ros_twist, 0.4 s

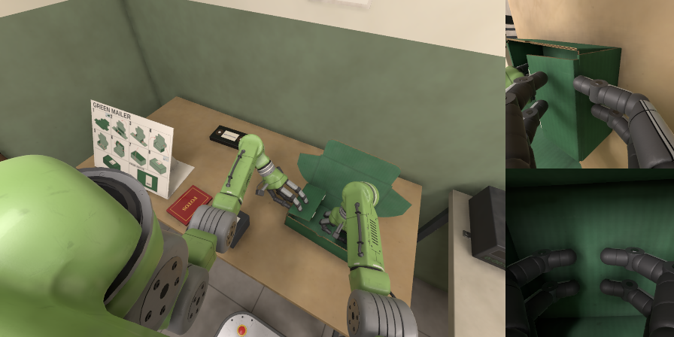R 549 -49 -1, 1 0 -100, 10 99 0, 22, tips 18 -20 129, 18 18 129, -18 18 129, -18 -19 129. L 528 136 79, -7 -68 -73, 8 72 -69, 29, tips 19 -9 138, 18 -54 149, -18 -58 150, -18 10 144. Base. Camera 96 40 781, 55 33 -77, 51 -86 0

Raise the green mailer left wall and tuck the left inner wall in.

right_twist: {linear: {x: 0.000, y: 0.000, z: 0.000}, angular: {x: 0.00, y: 0.00, z: 0.00}}
right_gripper: {position: 0.024}
right_thumb: {thumb_x: 0.000, thumb_y: 0.000, thumb_z: 0.000}
right_index: {index_x: 0.000, index_y: 0.000, index_z: 0.000}
right_middle: {middle_x: 0.000, middle_y: 0.000, middle_z: 0.000}
right_ring: {ring_x: 0.000, ring_y: 0.000, ring_z: 0.000}
left_twist: {linear: {x: 0.001, y: -0.005, z: -0.004}, angular: {x: 0.09, y: -0.01, z: -0.01}}
left_gripper: {position: 0.048}
left_thumb: {thumb_x: -0.004, thumb_y: 0.015, thumb_z: 0.002}
left_index: {index_x: 0.000, index_y: 0.018, index_z: -0.002}
left_middle: {middle_x: 0.000, middle_y: 0.019, middle_z: -0.001}
left_ring: {ring_x: 0.000, ring_y: 0.000, ring_z: 0.000}
cmd_vel: {linear: {x: 0.000, y: 0.000}, angular: {z: 0.000}}
